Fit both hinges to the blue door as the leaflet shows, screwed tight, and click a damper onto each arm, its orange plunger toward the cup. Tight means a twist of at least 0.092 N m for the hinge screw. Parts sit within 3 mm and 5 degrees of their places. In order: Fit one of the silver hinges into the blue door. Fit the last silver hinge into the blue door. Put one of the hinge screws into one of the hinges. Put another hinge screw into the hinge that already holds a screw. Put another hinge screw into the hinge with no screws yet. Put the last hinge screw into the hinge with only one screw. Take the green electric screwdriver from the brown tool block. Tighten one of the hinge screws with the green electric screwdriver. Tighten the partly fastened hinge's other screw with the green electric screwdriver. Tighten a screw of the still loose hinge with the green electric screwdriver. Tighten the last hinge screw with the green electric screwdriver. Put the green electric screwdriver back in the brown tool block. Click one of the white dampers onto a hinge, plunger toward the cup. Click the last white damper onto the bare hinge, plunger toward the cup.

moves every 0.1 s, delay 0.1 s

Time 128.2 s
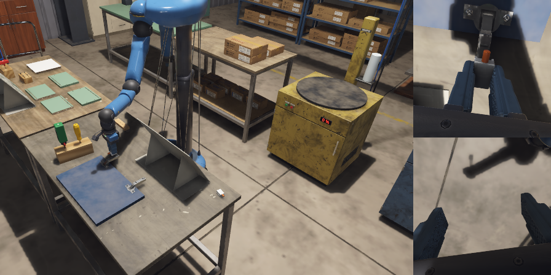C536 R430784923500600500479500402094e435735844 L386772585501600500432500573023e402713664

hold
hold
L500505500501500499500
L501510500
L501511500
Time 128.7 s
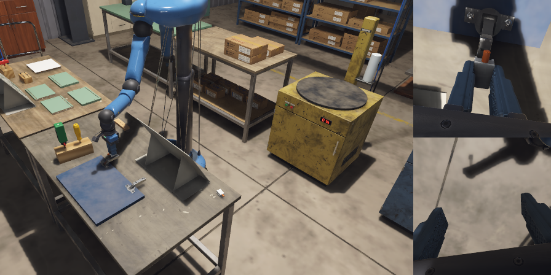C536 R430784923500600500479500402094e435735844 L386774585501600500431500572023e402712663

L500510500500499500500
L500508500
L500507500
L500506500
L500506500
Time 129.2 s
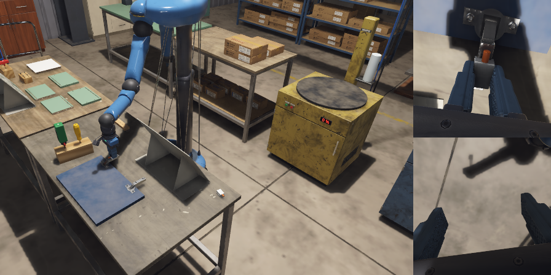C536 R430784923500600500479500402094e435735844 L386779585501600501430500571023e401712662

L500509500
L500511500
L500513500
L500514501
L500515501
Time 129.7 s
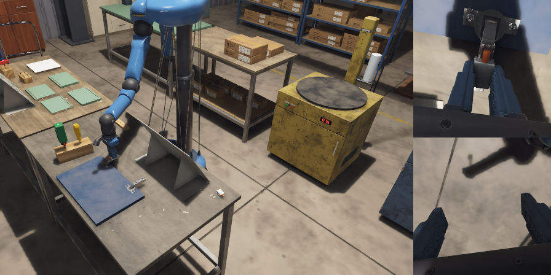C536 R430784924500600500479500402094e435735844 L386779585500600500430500571023e401711662

hold
hold
L500509501
L500504501
L500501501
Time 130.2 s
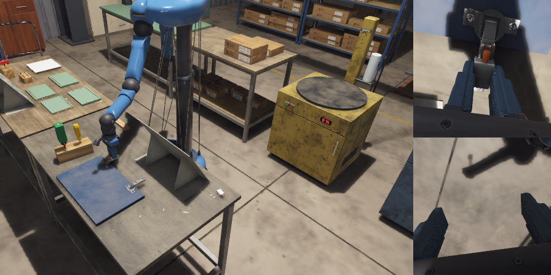C536 R430784924500600500479500402094e435735844 L386779585500600500430500571023e401711662

L500498500
L500497500
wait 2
L500499500501500499521
hold
L500500500
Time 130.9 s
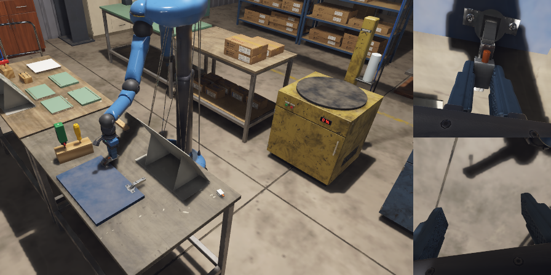C536 R430784923500600500479500402094e435735844 L386779585500600500430500571023e402712663

hold
hold
hold
hold
hold
L501489501
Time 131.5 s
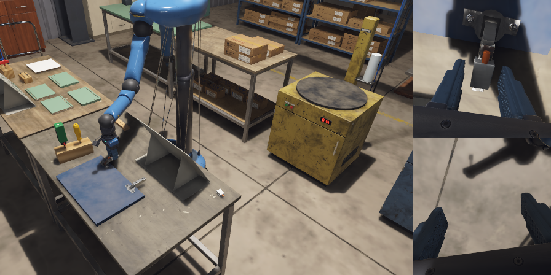C536 R430784923500600500479500402094e435735844 L386779585501600501430500571044e401711662

L500479502500501500500
L495476506500507500500
L488476512501513500500
L478473524501521501500
L470471533500527501500
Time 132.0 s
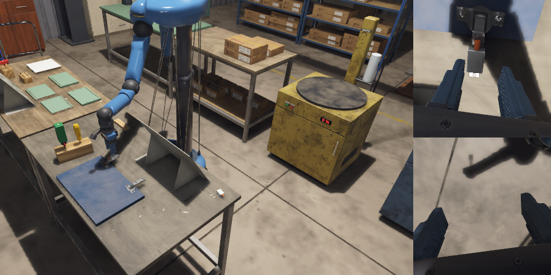C536 R430784923500600500479500402094e435735844 L383769588501600501438500578044e401714665

L466473538493530502500
L465475538487530504500
L466476541486531505500
L466476544487532504500
L466479547489532502500
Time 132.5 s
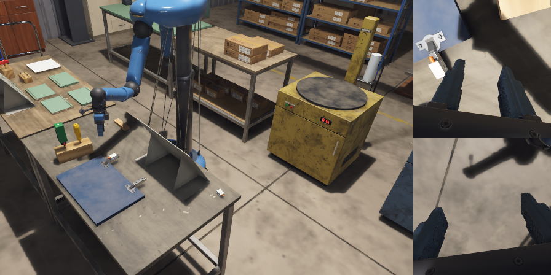C536 R430784924500600500479500402094e435735844 L364753610492598484494516599044e398728689

L466481549490532501500
L468483551490532501500
L471486553491531501500
L475489556493531500500
L478491559495531498500
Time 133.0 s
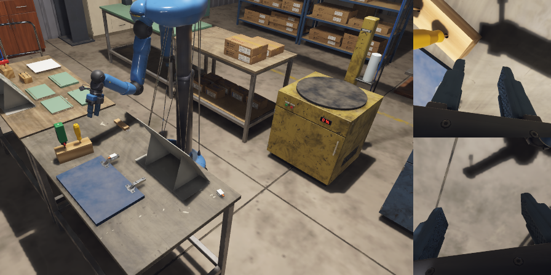C536 R430784923500600500479500402094e435735844 L348744635479594474544533584044e400733704

L482495561496531498500
L486498562496532498500
L491502563496532498500
L496506563496531498500
L502510563496531498500
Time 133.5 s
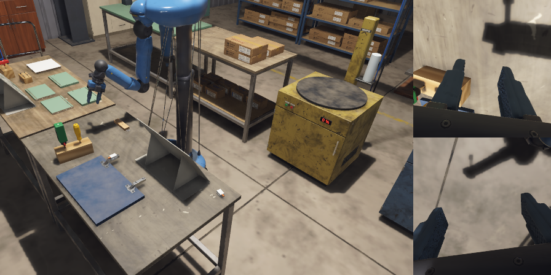C536 R430784923500600500479500402094e435735844 L340742668469593481584536541044e408736719

L506513562497532497500
L510516562498532496500
L514519561499532495500
L516520560500532493500
L517520560500532492500
